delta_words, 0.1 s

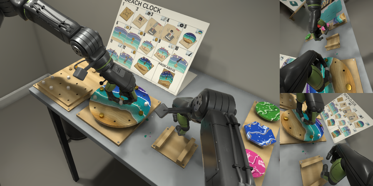R 141 493 392, 0 100 0, -11 0 99, 8, tips 18 31 106, 18 63 108, 6 44 74, -10 41 66, -21 39 59. L -31 486 472, -1 100 1, -99 -1 16, 2, tips 18 -34 106, 18 -57 108, 7 -45 63, -10 -42 56, -22 -42 51. Base. Camera 571, 4 68 73, 100 -6 0

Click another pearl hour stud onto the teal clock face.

R near 1 open 1t500501500i500500500m500500499r500500500l500500500 L right 25 down 10 near 23 tipaway 0 close 2t500496498i501504498m500500500r500500500l500500500 B500500500
